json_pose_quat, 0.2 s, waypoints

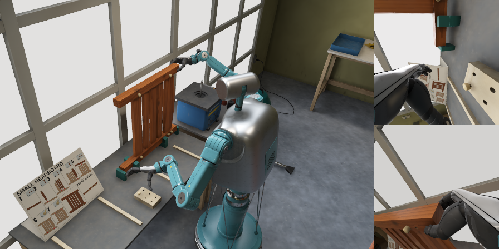R 643 -215 542, 0 94 -34, 100 0 0, 38, tips 16 18 124, 21 71 126, 5 71 125. L 459 396 119, 7 78 -62, -99 1 -10, 96, tips 15 35 107, 21 -129 108, 4 -130 109. Base. Camera -380 1364 1474, 40 -70 -59, -85 -53 6
{"right": {"position": [0.643, -0.215, 0.542], "rotation": [0.406, -0.579, -0.579, -0.406], "gripper": 0.038, "thumb": [0.016, 0.018, 0.124], "index": [0.021, 0.071, 0.126], "middle": [0.005, 0.071, 0.125]}, "left": {"position": [0.459, 0.396, 0.119], "rotation": [0.340, -0.648, 0.624, 0.274], "gripper": 0.096, "thumb": [0.015, 0.035, 0.107], "index": [0.021, -0.129, 0.108], "middle": [0.004, -0.130, 0.109]}, "base": [0.000, 0.000, 0.000]}

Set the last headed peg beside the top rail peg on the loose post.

{"right": {"position": [0.643, -0.215, 0.541], "rotation": [0.406, -0.579, -0.579, -0.405], "gripper": 0.024, "thumb": [0.019, 0.056, 0.111], "index": [0.020, 0.047, 0.118], "middle": [0.005, 0.055, 0.119]}, "left": {"position": [0.459, 0.396, 0.116], "rotation": [0.305, -0.662, 0.638, 0.247], "thumb": [0.015, 0.023, 0.117], "index": [0.021, -0.117, 0.118], "middle": [0.004, -0.118, 0.119]}}
